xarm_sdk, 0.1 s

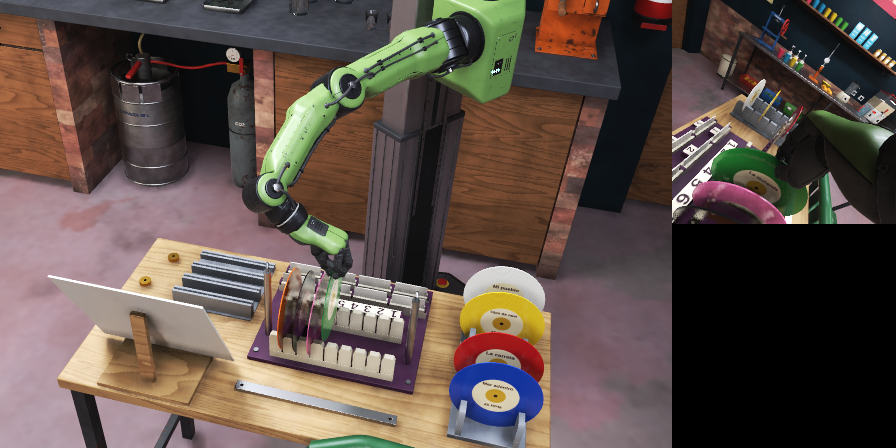R 299 -664 1014, 11 12 -99, 78 60 16, 0, tips 15 40 124, 23 52 125, 7 52 125, -10 43 56. Base. Camera 1116 -1383 1956, -60 53 -60, 64 77 4
arm.set_servo_cartesian([299.2, -663.8, 1013.6, 170.9, -1.6, 127.8])
arm.set_gripper_position(0)
arm.move_thumb(15.1, 39.5, 123.6)
arm.move_index(23.2, 51.8, 124.9)
arm.move_middle(6.6, 51.5, 124.9)
arm.move_ring(-9.9, 43.0, 55.8)
base.move(0.0, 0.0, 0.0)

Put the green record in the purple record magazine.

arm.set_servo_cartesian([298.4, -662.5, 996.3, 171.1, -0.1, 127.9])
arm.move_thumb(17.0, 53.9, 117.8)
arm.move_index(21.7, 44.2, 121.8)
arm.move_middle(5.9, 45.3, 121.5)
arm.move_ring(-9.8, 43.1, 55.7)
base.move(0.0, -0.1, 0.0)
